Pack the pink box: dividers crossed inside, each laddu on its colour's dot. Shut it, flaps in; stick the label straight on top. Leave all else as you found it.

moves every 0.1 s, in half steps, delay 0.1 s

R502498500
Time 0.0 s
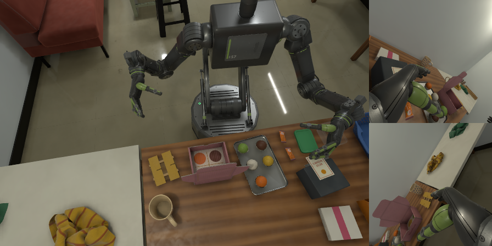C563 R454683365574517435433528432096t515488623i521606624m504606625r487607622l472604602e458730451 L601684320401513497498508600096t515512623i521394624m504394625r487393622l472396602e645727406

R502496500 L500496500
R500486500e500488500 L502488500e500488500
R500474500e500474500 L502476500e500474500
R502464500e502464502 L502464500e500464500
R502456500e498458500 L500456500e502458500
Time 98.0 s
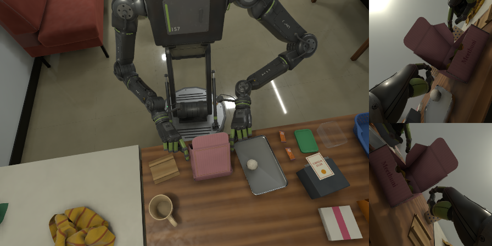C563 R477698316503570428557440444000t532579594i531609621m505540564r490537559l478537555e413692421 L545699328515570430540560569000t533422594i532390621m505460564r490462559l478462555e613660415

R477432499 L518432519
R484448499 L513448516
R492470500 L506470509
hold
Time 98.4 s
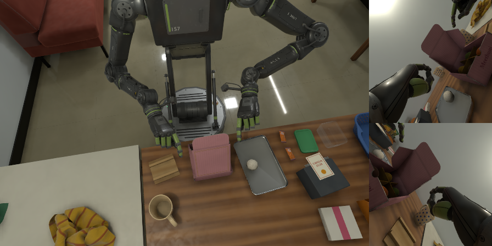C563 R474687315503570428557440444000t532579594i529610621m505540564r490537559l478537555e408689416 L548688331515570430540560569000t533422594i529390622m505460564r490462559l478462555e618653417

hold
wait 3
R498498502 Lt500507508i499500500m500501504
Lt497528524i497501501m500501522r500499501
Lt491557531i496503502m500474553r500499503l500500501
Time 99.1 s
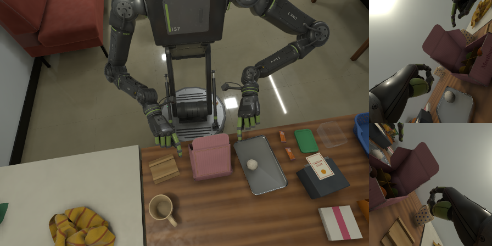C563 R474687315503570428557440444000t532579594i529609621m505540564r490537559l478537555e408689416 L548688331515570430540560569000t533423596i529390622m505460565r490462559l478462555e618653417

Lt487571522i496504503m501441555l500499503
Lt486561506m501442535r500498505l501500503
Lt490539496m501464509
Lm500482500r500499503l501500501
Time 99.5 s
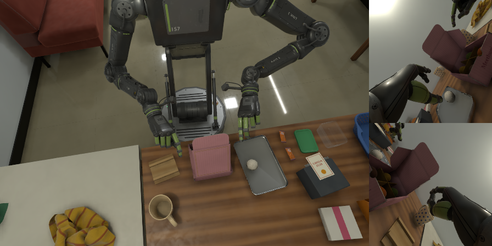C563 R474687315503570428557440444000t532579594i529609621m505540564r490537559l478537555e408689416 L548688331515570430540560569085t519501626i524395625m506407626r490461564l479462558e618653417

Lt498507498m500490499l500499501
Li500498499r500500501
Ll500499501
R500496500502500500500 L499496504498498500500t500495501i500504500m500505500
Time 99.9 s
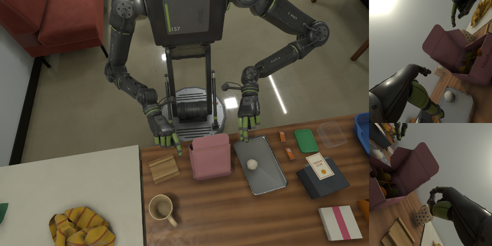C563 R474687315503570428557440444000t532579594i529609621m505540564r490537559l478537555e408689416 L548688331515570430540560569096t515512623i524397625m506394625r490460566l479461559e618653417

R503480487510498500500 L493484514495494503500i500503500
R509464474521498502500 L483472524489490506500t500493501i500501499m500505500
R516456460529498502500 L463466530484486512500t500493500i500497498m500505500
R521458455533496503500 L446466534482484514500i500496498m500505500
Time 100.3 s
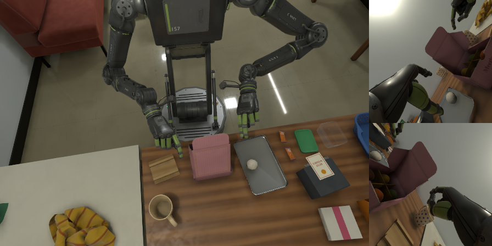C563 R476683311503577436558447438000t532579594i529609621m505540564r490537559l478537555e408684402 L546684334517567427535565567088t515505624i523405627m506400625r490460566l479461559e615658417

R525464454536496505500 L427470534483484518500t500495500m500505500e435578475
R530472457536498507500 L416476530484484522500t500494500i501491498m500505500e416584471
R533480462534500507500 L412482527486486523500t500493500m500505500e401584474
R536486466534500505500 L410486527488486523500t500494500m500505500e394578481
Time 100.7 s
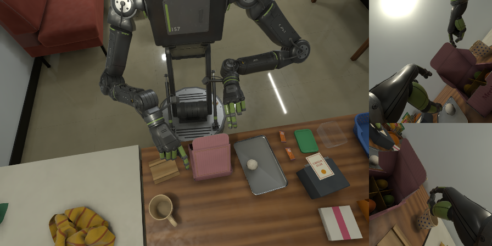C563 R482677302500591459562468428000t532579594i529609621m505540564r490537559l478537555e417673381 L530678340516560421516577562079t515498624i523401627m506406625r490460566l479461559e598675411

R539494471534500505500 L414488526491488524500t500494500m500505500e395566487
R542500477534500507500 L419490525493490524500t500495500m500505500e400552492
R546508484535500509500 L437492521496492519500t500495500m500505500
R549512492534502507500 L454494516497494515500t500495500m500505500
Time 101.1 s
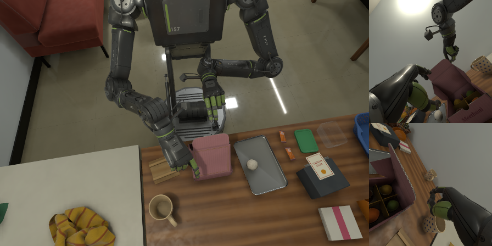C563 R489677297495598481563488423000t532579594i529609621m505540564r490537559l478537555e427665372 L513676344513557419499582558072t515492624i524398626m506412625r490460566l479461559e581685409

R553518501534504507500 L476496511t499496500m500505500
R555526509532504508500 L493498506t499497500m500505500
R553532518530502508500 Lt500497500m500505500
R544538524526502507500 Lt500497500m501505500
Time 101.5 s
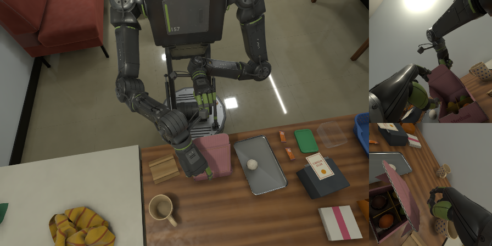C563 R501682298488599509561515422000t532579594i529609621m505540564r490537559l478537555e445655364 L507675346512557419492582556063t515486624i524398626m506419625r490460566l479461559e573689409

R525542521515502503500 Lm501505500
R507540515 Lt500498500m500505500
R498534509 Lt500498500m500505500
R496526503 Lt500502500m500505500
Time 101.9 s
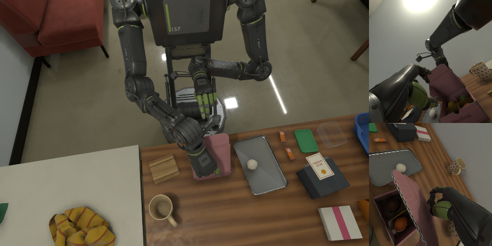C563 R506690302485597519560524424000t532579594i529609621m505540564r490537559l478537555e449656365 L508675346512557419492582556058t515484624i524398625m507424625r490460566l479461559e573689409

R498524500 Lt500503500m500505500
R500526502t500499500 Lm500505500
R501526504 Lm500505500
R498522502t500499501 Lm500505500
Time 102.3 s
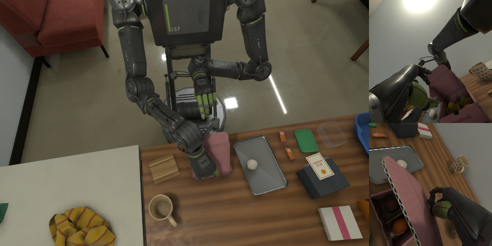C563 R506697302485597519560524424000t532578594i529609621m505540564r490537559l478537555e449659367 L507675346512557419492582556056t515486624i524398625m506432625r490460566l479461559e573689409

R498512502 Lm500505500
Rt501499501 Lm500505500
Lm500505500
Lm500505500
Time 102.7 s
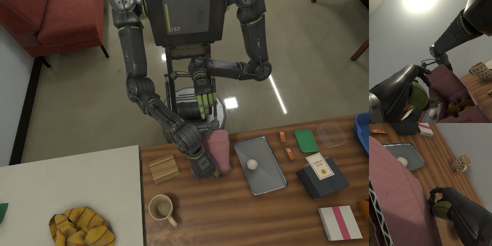C563 R506699302485597519560524424000t532578594i529609621m505540564r490537559l478537555e449660367 L507675346512557419492582556054t515486624i524398625m506437625r490460566l479461559e573689409

Lm500505500
Lm500505500
Lm500505500
Lm500505500
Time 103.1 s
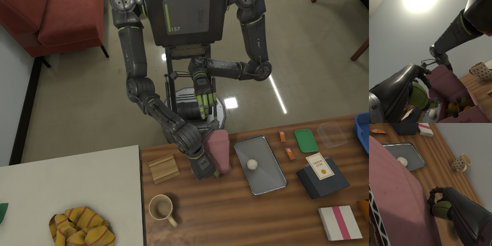C563 R506699303486597519560524424000t533578594i529609621m505540564r490537559l478537555e449660367 L507675346512557419492582556051t515486624i524398625m506443626r490460566l479461559e573689409

Lt500498500i500499500m500501499
Rt500499501 Lt500492500i500503501m500502498r500500499l500500499
Lt500495500i500503500m500502500r500499500l501500500
Lt500496500i500503500
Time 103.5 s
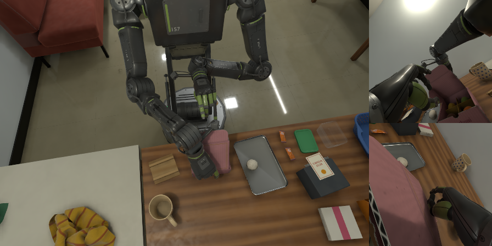C563 R506699303486597519560524424000t533578594i529609621m505540564r490537559l478537555e449660367 L507675346512557419492582556044t515482624i524399626m506448624r490460566l479461559e573689409

Lt500496500i500501499r500500501l500500501
Li500498498m500501500
Lt500496500i500496498
Lt500496500i500495498
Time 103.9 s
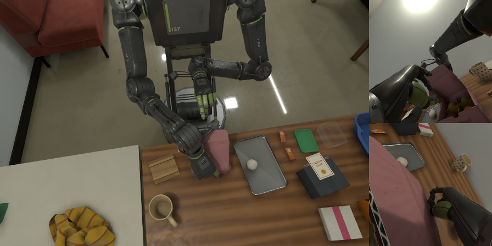C563 R506699303485597519560524424000t533578594i529609621m505540564r490537559l478537555e449660367 L507675346512557419492582556035t515478624i523405627m506449625r490460566l479461560e573689409

Rt499500501 Lt500496500i500491498
Lt500496500
Lt500496500
Rt500500501 Lt500496500
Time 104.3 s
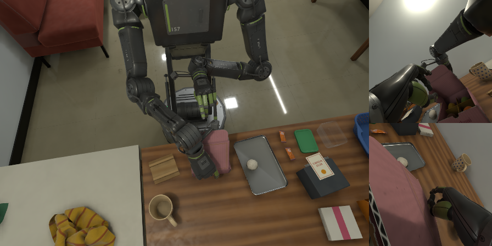C563 R506699303485597519560524424000t532578595i529609621m505540564r490537559l478537555e449660367 L507675346512557419492582556034t515473624i523399626m506450625r490460566l478461560e573689409

Lt500496500
Lt500497500
Lt500497500
Rt501500500
Rt501500499 Lt500497500
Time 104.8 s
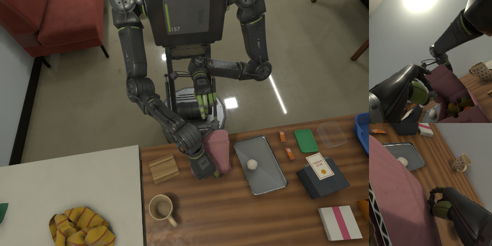C563 R506699303485597519560524424000t533578595i529609621m505540564r490537559l478537555e449660367 L507675346512557419492582556028t516467624i523398626m506450625r490460566l478461560e573689409

Lt499497500
hold
Lt500497500
Lt500497500
Lt500497500
Lt500497500
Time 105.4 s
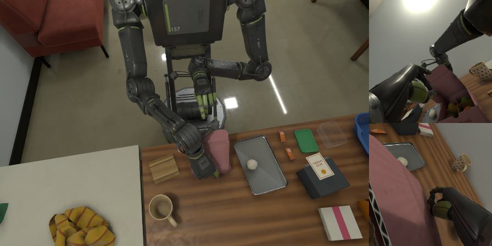C563 R506699303485597519560524424000t533578594i529609621m505540564r490537559l478537555e449660367 L507675346512557419492582556024t515462624i523398626m506450625r490460566l478461560e573689409

Lt500497500
Lt500497500
Lt500496500
Lt500499500i501500500m500501500
Lt501492497i500504501m499504498r500500498l501500499
Lt500498500i500502500m500501500r500500499l501500500
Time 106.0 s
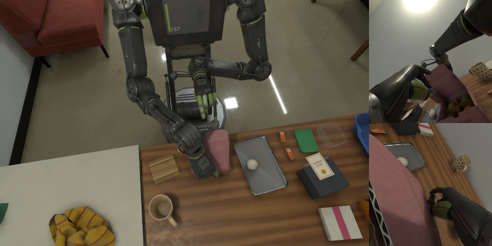C563 R506699303485597519560524424000t533578594i529609621m505540564r490537559l478537555e449660367 L507675346512557419492582556019t515458624i524400626m506450625r490460566l479461560e573689409

hold
Lr500500501
hold
Li501496498
hold
Lt500496498i500493498m499503498
Lt500490496i500497500m499505497r500500498l500500498
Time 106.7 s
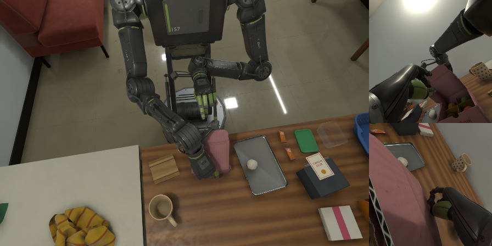C563 R506699303485597519560524424000t533578594i529609621m505540564r490537559l478537555e449660367 L507675346512557419492582556017t516458625i524404627m507449626r490460566l479461560e573689409

Lm499505497r500500497l500500497
Lt500498499i500497499m500502499r500500497
Lr500500497l500500497
Lt499502501i500500499m501500500r500500503l500500502
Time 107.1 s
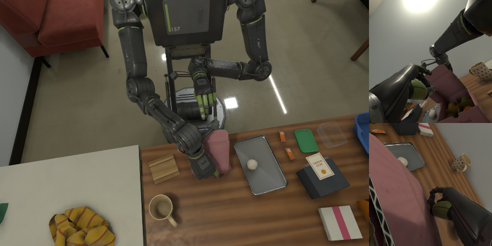C563 R506699303485597519560524424000t533578594i529609621m505540564r490537559l478537555e449660367 L507675346512557419492582556016t516456624i523400626m506449625r490460563l479461557e573689409

Rt499500500 Li500504500l500500503
hold
Li500504500
Li500503500
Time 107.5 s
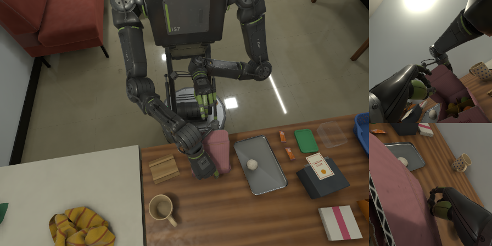C563 R506699303485597519560524424000t532578594i529609621m505540564r490537559l478537555e449660367 L507675346512557419492582556016t516458625i523404626m507449626r490460566l479461559e573689409

Rt501500500 Li500503500
Lt499501500i500503500
Li500503500
Li500503500
Li500503500
Li500503500
Li500503500
Li500503500
Li500503500
Li500503500
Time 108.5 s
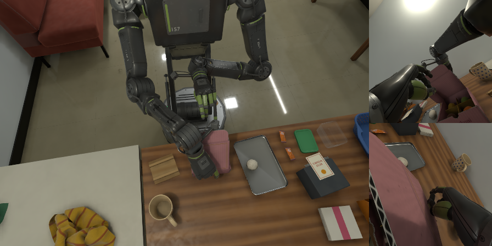C563 R506699303485597519560524424000t533578594i529609621m505540564r490537559l478537555e449660367 L507675346512557419492582556012t516458625i523414626m507449626r490460566l479461559e573689409

Li501504500
hold
Li500504500
Li500505500
hold
Li500505500
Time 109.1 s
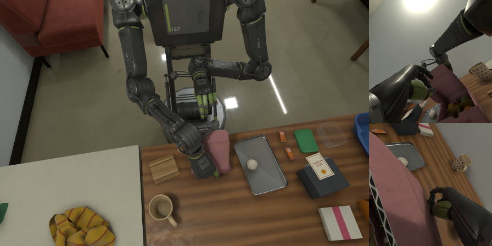C563 R506699303485597519560524424000t533578594i529609621m505540564r490537559l478537555e449660367 L507675346512557419492582556009t516458625i524420626m507449626r490460566l479461559e573689409

Li500506500
Li500506500
Li500506500
Lt499504500i500511500m500496500
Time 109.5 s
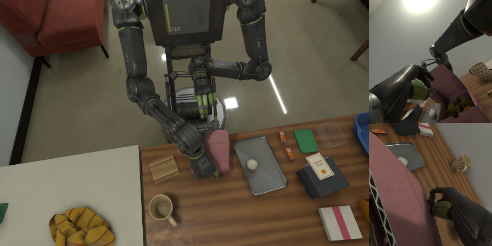C563 R506699303485597519560524424000t533578594i529609621m505540564r490537559l478537555e449660367 L507675346512557419492582556006t516458625i524426626m507449626r490460566l479461559e573689409

L500512498502502502500t499509500i500511500m500490500
Rt499499500 L501532496t499505500i500504499m500495500
L503552495502504500500t500495500i500507500m499505500
L505566495504506499500t500494500i500506500m499506500e525496511
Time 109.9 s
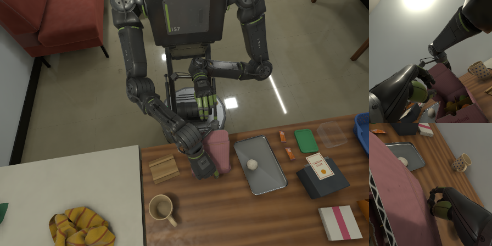C563 R506699303485597519560524424000t533578594i529609621m505540564r490537559l478537555e449660367 L508680345511558419492581557010t515464625i524437625m507442626r490460566l479461559e576689411

L505574497502506502500t500493500m500506500e523496512
Rt501500500 L506574499498504500500t500497499i500507499e517498513
L502576502i500506500e509502514
L502574502496502499500i500506500e501504512
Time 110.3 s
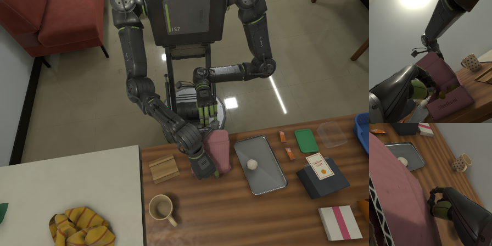C563 R506699303485597519560524424000t532578594i529609621m505540564r490537559l478537555e449660367 L509694344508559419494581558000t515458625i524444626m507448626r490460566l479461559e579688413

L500566502496502499500t500495498i499501499m499503498r500500499
L500554500496502499500r500500498l500500498
L498534500t500494499r500500497
Lr500500497l501500497
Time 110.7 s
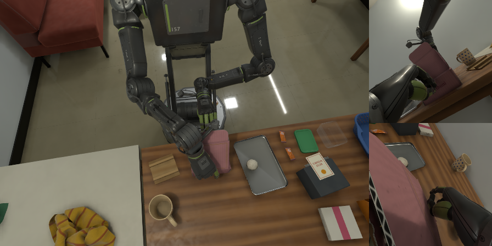C563 R506699303485597519560524424000t533578594i529609621m505540564r490537559l478537555e449660367 L509709344507556417495583556000t515458624i524447625m506449625r490460565l479461559e578689416

Rt499501500 Lt500495499i500501500r500500497l501499498
Lr500499498l500499498
hold
L502498489r499499499
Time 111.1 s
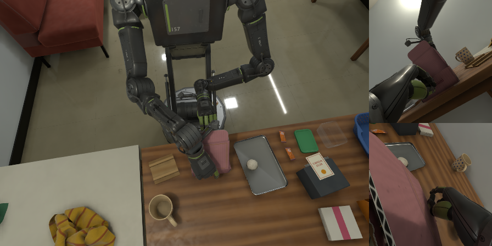C563 R506699303485597519560524424000t532578594i529609621m505540564r490537559l478537555e449660367 L509711344507556417495583556000t515456625i524446625m506449626r490459562l479460556e578690416

Rt501500500 L505498474
L506498470
L504498473500498500500r500500499
L502498479
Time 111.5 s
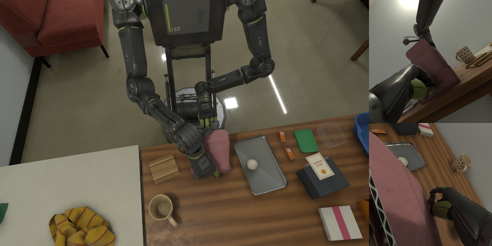C563 R506699303485597519560524424000t533579594i529609621m505540564r490537559l478537555e449660367 L510711339507556417495583556000t515456625i524446625m506449626r490459561l478460555e578689414

R498498502 L499498486
Rt500499501 L500498490
Rt500498502
Li500499500
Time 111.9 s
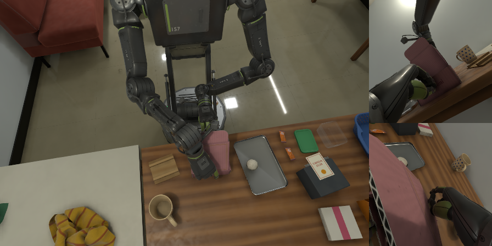C563 R506699302486597519560524423000t532580593i529609621m505540564r490537559l478537555e449660367 L510711337507556417495583556000t515457625i523449625m506449625r490459561l478460555e577689413

Rt500497502
R501500504t500497503
R502492491t501496503e502482489
R502482471e508458478
